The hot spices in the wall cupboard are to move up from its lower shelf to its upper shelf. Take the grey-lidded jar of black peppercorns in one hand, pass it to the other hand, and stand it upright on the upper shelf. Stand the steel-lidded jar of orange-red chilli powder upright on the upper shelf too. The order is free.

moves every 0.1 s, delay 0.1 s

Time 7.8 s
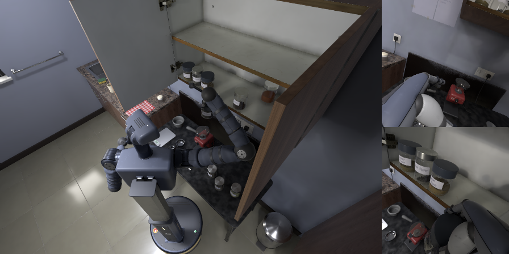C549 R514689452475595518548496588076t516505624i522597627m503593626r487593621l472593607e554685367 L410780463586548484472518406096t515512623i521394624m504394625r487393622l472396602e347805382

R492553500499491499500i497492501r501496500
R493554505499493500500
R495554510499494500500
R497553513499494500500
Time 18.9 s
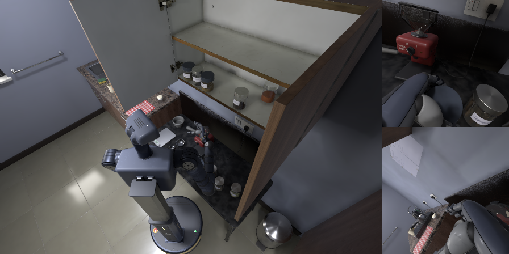C549 R486786493411505545545500589096t515488623i521604625m504606626r487607622l473601604e512805372 L498855447569567474465500406080t515501624i521406625m504406625r488407621l473407608e385808401

L500500500t501468498i500515501m500508500r500504500
Li499516500m500510499r500505501l500501501
Lr500506501
Lt499471497
Lm501510500r500505500
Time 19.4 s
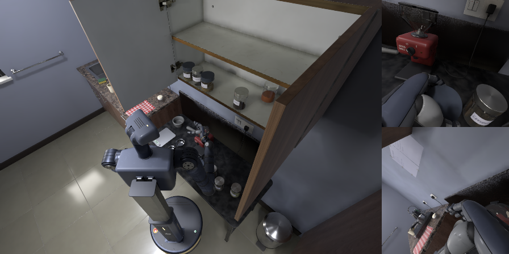C549 R486786493411505545545500589096t515488623i521604625m504606626r487607622l473601604e512805372 L498855447569567474465500406074t516497625i521409625m504406625r487406622l473410609e385808401

L500498500
L500490500e496500503
L499481501e492500506
L496475502501498501500e488500508
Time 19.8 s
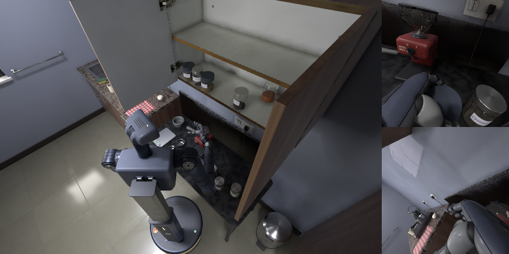C549 R486786493411505545545500589096t515488623i521604625m504606626r487607622l473601604e512805372 L498853447569567474465500406074t516497624i521409625m504406625r487407621l473410609e385808402

L491471503502497501500e487500504
L481468507502495500500e483502495
L470468511501492500500e479503490
L464469514501491500500
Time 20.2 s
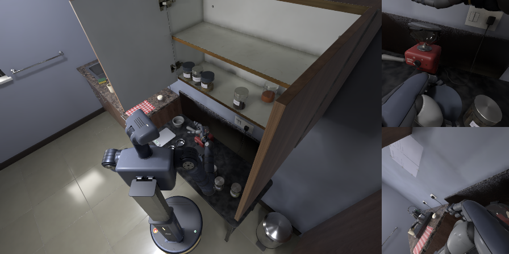C549 R486786493411505545545500589096t515488623i521604625m504606626r487607622l473601604e512805372 L494841449570569479469502405074t516497624i521409625m504406625r487407621l473410609e379808402

L462469516500491500500
L461470517499491500500
L462471517499491500500
L462471518500491500500
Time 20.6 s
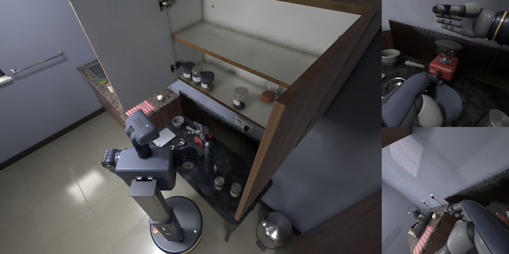C549 R486786493411505545545500589096t515488623i521604625m504606626r487607622l473601604e512805372 L477827456572569489483502401074t516497624i521409625m504406625r487407621l473410609e369809398

L463470519500490500500e483498501
L467468521499489500500
L472466525499487500500e496497513
L481464529499485500500e499495529
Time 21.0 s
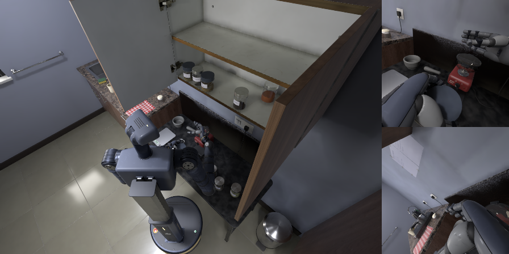C549 R486786493411505545545500589096t515488623i521604625m504606626r487607622l473601604e512805372 L461814465573569500499501400074t515497624i521409625m504406625r487407621l473410609e362808398

L490463532500484500500e503491543
L499463534500483499500e517491543
L506465535500482499500e533492536
L512467535500482500500e539487539
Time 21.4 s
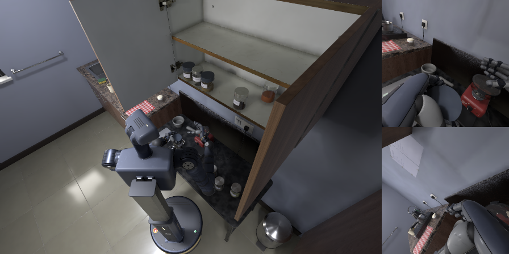C549 R486786493411505545545500589096t515488623i521604625m504606626r487607622l473601604e512805372 L456798479571568517523500403074t515497624i521409625m504406625r487407621l473410609e365805413

L518467534500482500500e541481540
L521469532500483500500e538475543
L521473529500485500500e530469545
L517480523500488501500e521470537
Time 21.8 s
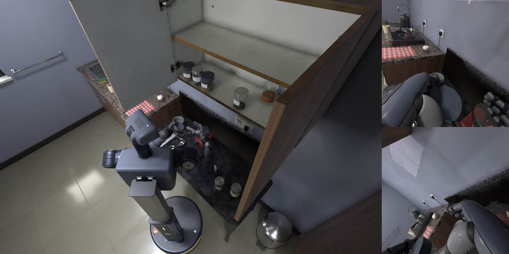C549 R486786493411505545545500589096t515488623i521604625m504606626r487607622l473601604e512805372 L463784495565568535548499412074t515497624i521409625m504406625r487407621l473410609e382797431

L512486516501492500500e514476525
L506492507501496500500e507488513
L502497501e502496504
hold
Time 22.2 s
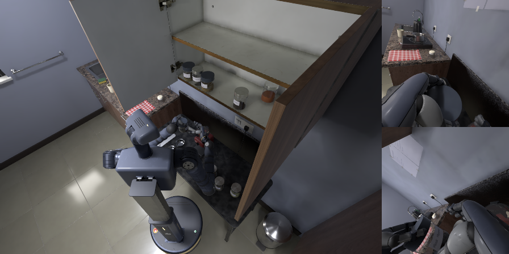C549 R486786493411505545545500589096t515488623i521604625m504606626r487607622l473601604e512805372 L469777503559568544559500419074t515497624i521409625m504406625r487407621l473410609e389788442

hold
Lt499471498r501505500
hold
R498500500
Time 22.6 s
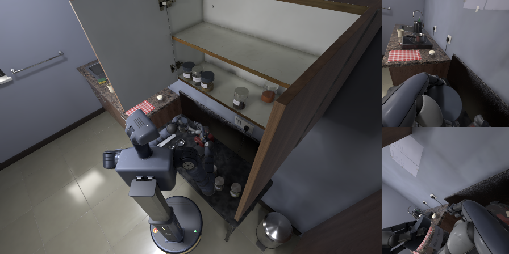C549 R486786493411505545545500589096t515488623i521604625m504606626r487607622l473601604e512804372 L469777503559568544559500419074t515497624i521409625m504406625r488407621l473410609e389787442

R489500503
R480499507
R474499511
R473499512
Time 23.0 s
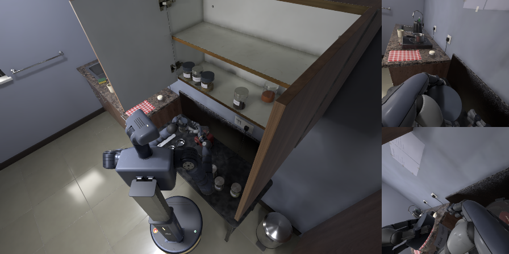C549 R480786495411505545545500589096t515488623i521604625m504606626r487607622l473601604e510805374 L469777502559568544559500419074t515497624i521409625m504406625r488406621l473410609e389787442

R477500510
R483500508e493503509
R486500507e499501508
R487500506e499501507
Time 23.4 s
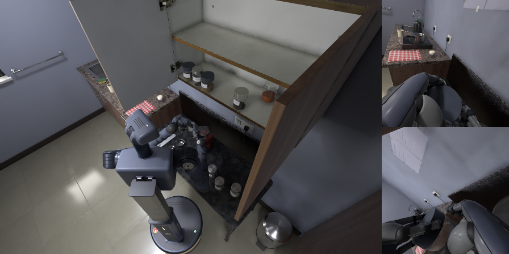C549 R471786500411505545545500589096t515488623i521604625m504606626r487607622l473601604e505807379 L469777502559568544559500419074t515497624i521409625m504406625r488406621l473410609e389787442

R488499505e498501507
R489499505e498501506
hold
hold
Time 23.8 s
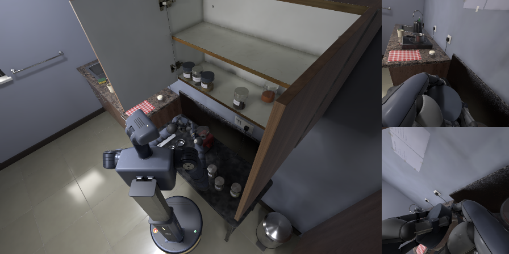C549 R466786502411505545545500589096t515488623i521604625m504606626r487607622l473601604e504808382 L469777503559568544559500419074t515497624i521409625m504406625r488406621l473410609e389787442

R500500500
Lt501470498r500505501
hold
Rt500505502i500495501m500495500r500495500l500495503 L499500500
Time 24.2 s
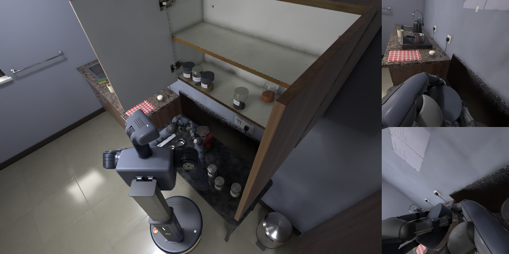C549 R466786502411505545545500589096t515488623i521604625m504606626r487607622l473601604e504808382 L469777502559568544559500419074t515497624i521409625m504406625r488406622l473410609e389787442

Ri500495501
Rt500504501i500497500r500496500
Rt500506500i501506498m500496499r500496500l500497501
Rt500501500m500496500r500496500
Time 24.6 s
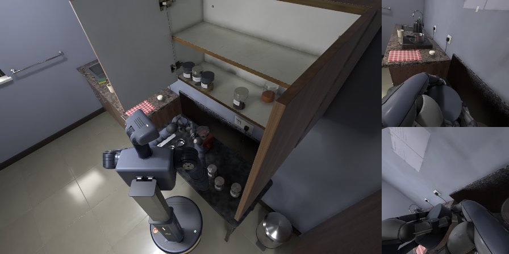C549 R466786502411505545545500589092t515492624i520597627m504601626r487602622l473596606e504808382 L469777502559568544559500419074t515497624i521409625m504406625r488406622l473410609e389788442

Rm500495500r500496500
Ri500504499m500495500r500496500l500492502
Rt500499500m500495500r500496500l500488502 Lt502470498r499504500
Rm500495500r500496500
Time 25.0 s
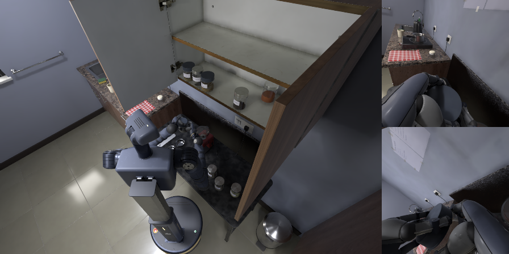C549 R466786502411505545545500589090t515493624i521602626m504595625r487596622l472590608e504808382 L469777502559568544559500419074t515497624i521409625m504406625r488406622l473410609e389788442

R500500499m500495500r500496500l500499501
Rm500495500r500495500
Rm500495500r500495500
Rm500495500r500495500
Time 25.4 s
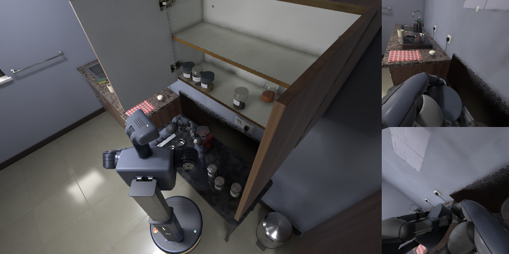C549 R466786502411505545545500589088t515493624i521604625m504589625r487590622l472588609e504808382 L469777502559568544559500419074t516497624i521409625m504406625r487406622l473410609e389787442

Rm500495500r500495500
Rm500495500r500500499
Rm500495500r500501500
Rt500504501i500499500m500499500l500503499
Rt500515502i500493502m500497499r500499500
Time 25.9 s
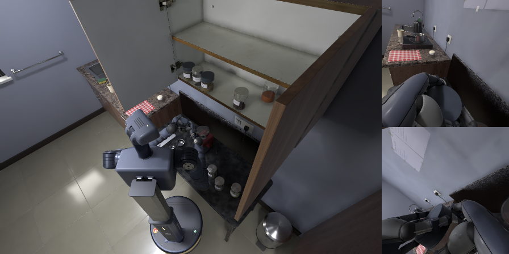C549 R466786502411505545545500589086t515493624i521604625m504583625r487588621l472588609e504808382 L469777502559568544559500419074t516497624i521409625m504406625r487407622l473410609e389787442

Rt501527502i500488503m500494499r500497500
Rt501529501i500486503m500491499r500496500
Rt501524501m500490499r500495500 Lt499470498r501505500
Rt501524500i499490502m500487498r500494500l500498501
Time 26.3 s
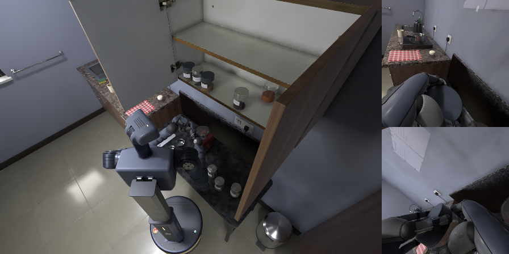C549 R466786502411505545545500589072t515502626i521595627m504584626r487589622l472591608e504808382 L469777503559568544559500419074t516497624i521409625m504406625r487407622l473410609e389787442

hold
hold
Rm500489498r501494500l500498501 L500499500t499480500i500510501m501507500r500503500e498498503
Lt500495500i500502500m500502500r500501500e496495506
L500498500t500501500i500499500m500499500r500499500l500499500e495494507
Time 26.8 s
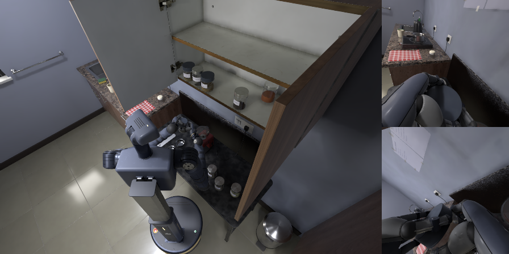C549 R466786502411505545545499589073t515501626i520595627m504583626r487587622l472589609e504808382 L469777503559568544559500419075t516497624i521409625m504406625r488407621l473410609e389787443

Rt500525500l500501500 Lt500502500i500498500m500497500r500497500l500498499e495494507
L499498500t500503500i500497500m500496500r500496500l500496499
L499497499t500506500i500496500m500495500r500495500l500494498e495494507
Rt498525500i501491502r500496500 L495493496t500513499i500491500m500491500r500490500l499487494e491490511
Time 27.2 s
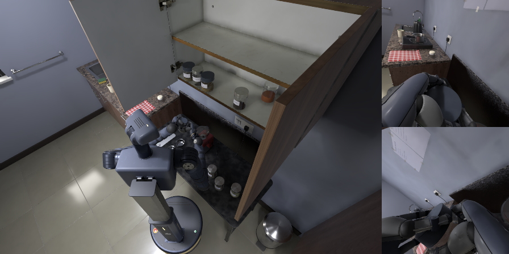C549 R466786502411505545545500589073t516501626i520595627m504583626r488587622l472589609e504808382 L469777503559568544559500419081t516500624i521405625m503403625r487404621l473410609e387785446

L490489493e487488514
L487486491t500506499i500495499m501495500l499492496e486487513
R501498501 L486484490i500498499r500498500l500497498e489491509
R508493507499499501500 L484481488e491495505
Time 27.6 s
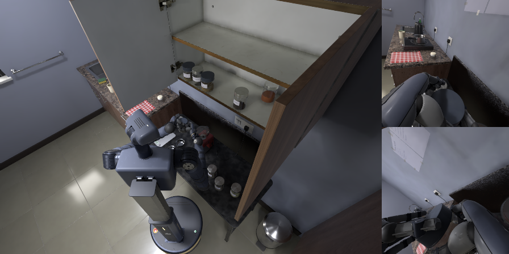C549 R466786502411505545545500589073t516501626i521596627m504582626r487587622l472589609e504808382 L465772500559568544559500420096t516513623i521397625m504394625r487394621l472397603e382780451

R515486513499499503500 L483481487500501500500e490497503
R517471514498499503500 L486484491501503499500t499500500l500500501e488498502
R515456511497498502500 L489490496502503498500l500501501
R509448505498498501500 L493495498502502499500l500500501
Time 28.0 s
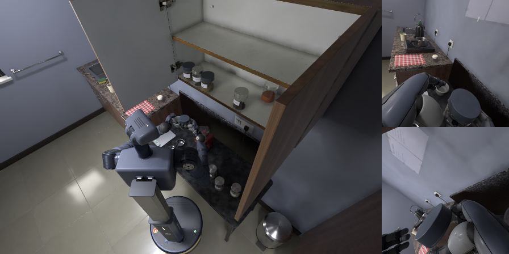C549 R471779506410503544544503590073t515501626i521596627m504582626r487587622l472589609e507807389 L458765495561567543558500418096t516513623i521399626m504394625r487393621l472395602e377778453

R503445499498498500500
R500445494498498500500e506493531
R498445491498498500500e506490533
R496445491499498499500t498526500e507487537 L500500500
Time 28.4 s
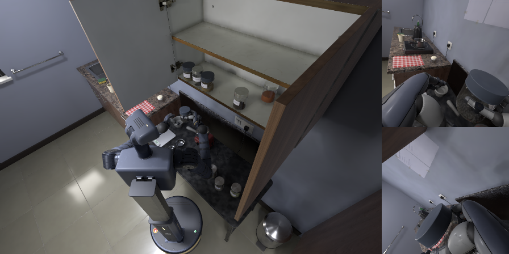C549 R473756507409503541541507591073t515501626i521596627m504582626r487587622l472589609e511804402 L457763495562565543556501417096t515513623i521399626m504394625r487393621l472397603e375779453

R495445492499499498500e509482541
R494446492e509478543
R494445492500500499500e508473545
R493445492500500498500e507468547
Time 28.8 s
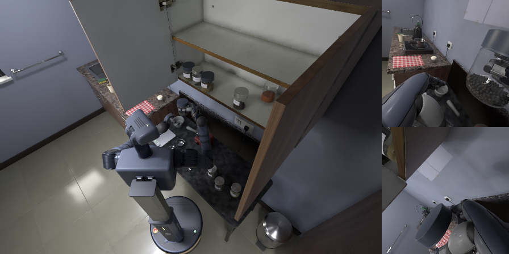C549 R471732503408506540540508591073t515501626i521596627m504582626r487587622l472589609e514797419 L457763495562565543556501417096t515513623i521399626m504394625r487393621l472397603e375779453

R493445492501501498500e506463546
R492446493e504458544
R491446493501502498500e502454543
R491446493501502498500e499449540
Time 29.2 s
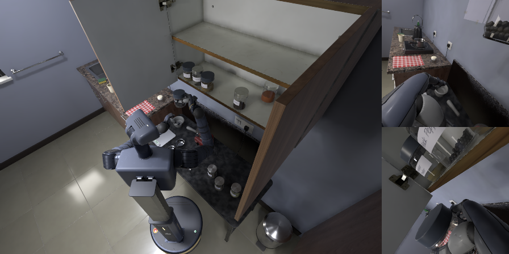C549 R468708500409507541541506591073t515501626i521596627m504582626r487587622l472589609e517781439 L457763495562565543556501417096t515513623i521399626m504394625r487393621l472397603e375779453

R491445494502502498500e497446535
R491445494502503498500e495444531
R492445493502504498500e494443526
R494445493502504499500e503440517
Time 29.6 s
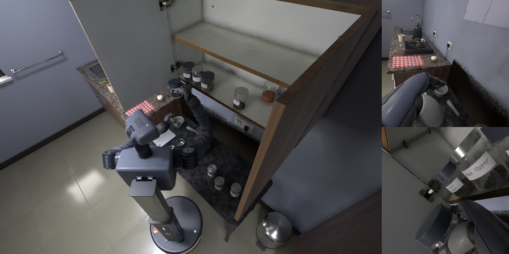C549 R465684497411509545545503589073t515501626i521595627m504582626r487587622l472589609e516757455 L457763495562565543556501417096t515513623i521399626m504394625r487393621l472397603e375779453

R495445493502504499500e510438509
R499445492501505499500e514436502
R501445492501506500500e515436495
R504445492501507501500e509440492
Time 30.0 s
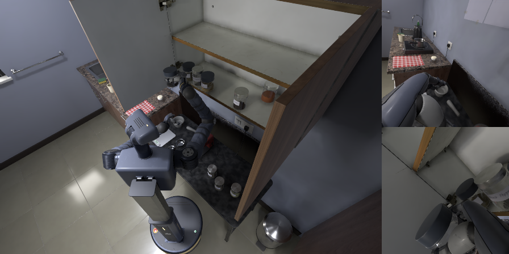C549 R463660495414510551551501586073t515501626i521595627m504582626r487587622l472589609e519730460 L457763495562565543556501417096t515513623i521399626m504394625r487393621l472397603e375779452

R506446491501507501500e501445491
R507446491501507501500e502446486
R509447492501508502500e500449483
R513447491501509503500e499452480
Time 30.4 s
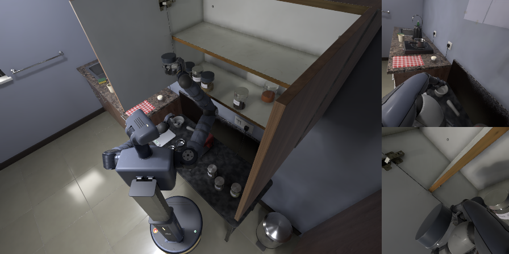C549 R465636492420509559560501580073t515501626i521595627m504582626r487587622l472589609e522704455 L457763495562565543556501417096t515513623i521399626m504394625r487393621l472397603e375779452

R516448491501509503500e498453477
R519449491501510503500
R521452491501512503500
R524456491501515501500e496461470
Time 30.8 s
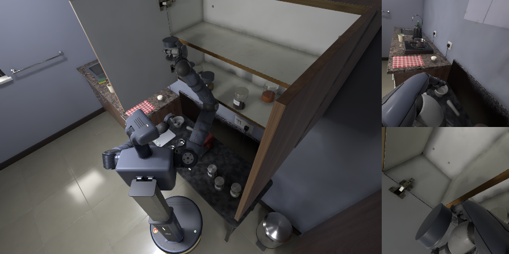C549 R473613489429505570570503571073t515501626i521595627m504582626r487587622l472589609e520684446 L457763495562565543556501417096t515513623i521399626m504394625r487393621l472397603e375779453

R528462491501517500500e499466468
R531474492501518500500e504476471
R530487494501517499500e509485475
R525496498501514498500e511492482
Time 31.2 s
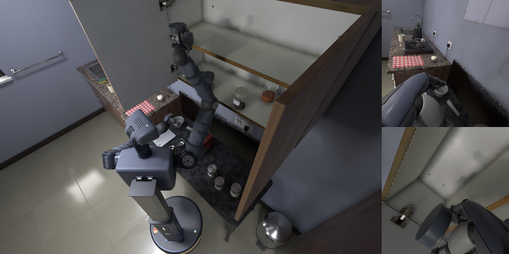C549 R485597485448504585585502552073t515501626i521595627m504582626r487587622l472589609e519669433 L456763495562565543556501417096t515513623i521399626m504394625r487393621l472397603e375779452

R517502500500510498500e508497490
R507502501500505499500
hold
hold
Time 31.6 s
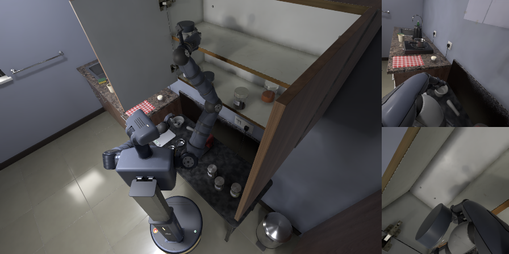C549 R494596485462505592592500538073t515501626i521595627m504582626r487587622l472589609e523667428 L457763495562566543556501417096t515513623i521399626m504394625r487393621l472397603e375779453

hold
R500500499t499525499m501490498l499500500
hold
hold
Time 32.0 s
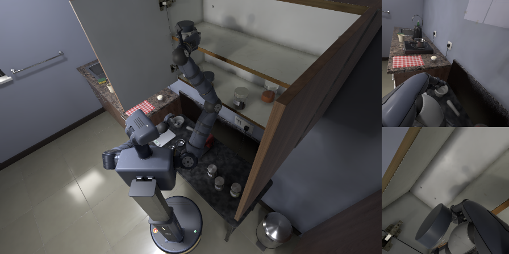C549 R493596485462505592592500538073t515501625i521595627m504582626r487587622l472589609e523667428 L457763495562565543556501417096t515513623i521399626m504394625r487393621l472397603e375779453

R500500500
hold
hold
R507500506t500526500i500492501m500491498r500498500
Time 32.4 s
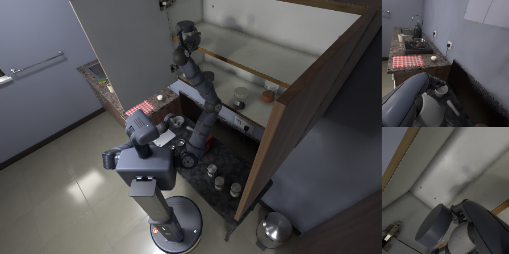C549 R494596485462505592592500538073t515501625i521595627m504582626r487586622l472589609e523667428 L457763495562565543556501417096t515513623i521399626m504394625r487393621l472397603e375779453

R516500514
R523501522
R527500527
R529500528
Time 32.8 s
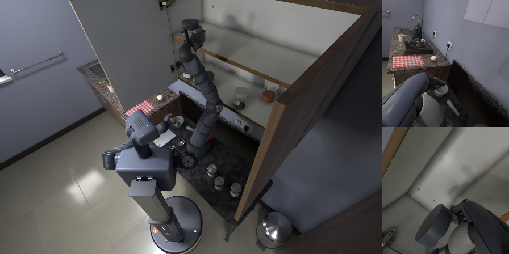C549 R501596492462505592592500539073t515500625i521595627m504582625r487586622l472588610e524669429 L457763495562565543556501417096t515513623i521399626m504394625r487393621l472397603e375779453

R528500527
R527501526
R526502524
R519508517
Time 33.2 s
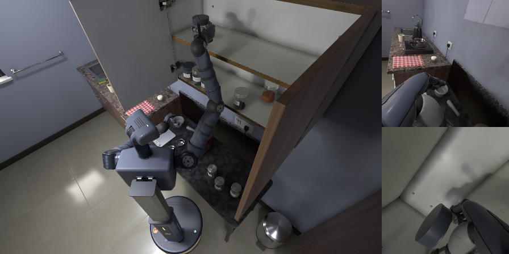C549 R514597504461505592592500539073t515500625i521595627m504582625r487586622l472588610e526671430 L457763495562565543556501417096t515513623i521399626m504394625r487393621l472397603e375779453

R510513510
R504512504
R501509500
R499508499
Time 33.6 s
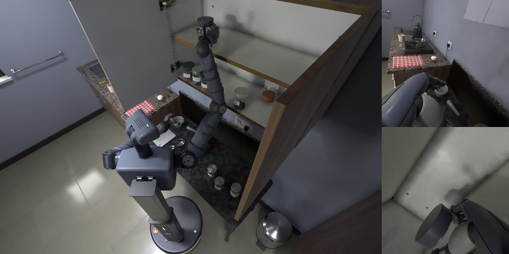C549 R518602508462505592592500538073t515500625i521595627m504582625r487586622l472588610e529675432 L457763495562566543556501417096t515513623i521399626m504394625r487393621l472397603e375779453

R498507499
hold
hold
R501502501t501526500i499492501m500492498r500496500
hold
